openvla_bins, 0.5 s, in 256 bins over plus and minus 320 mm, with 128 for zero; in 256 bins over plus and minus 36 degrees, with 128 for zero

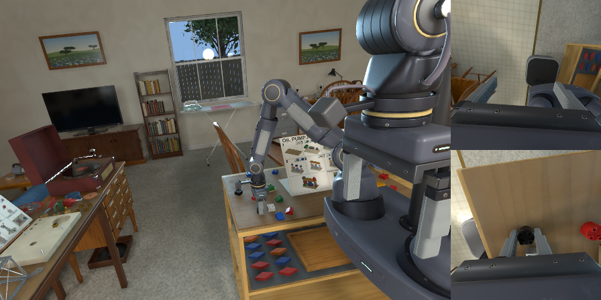R 158 272 1104, 11 94 33, -11 -32 94, 31. L 200 81 308, 11 94 33, -16 -31 94, 110. Base. Camera 661, -11 -94 -33

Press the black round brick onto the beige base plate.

128 124 127 128 128 128 1 128 128 128 128 128 128 255 128 128 128
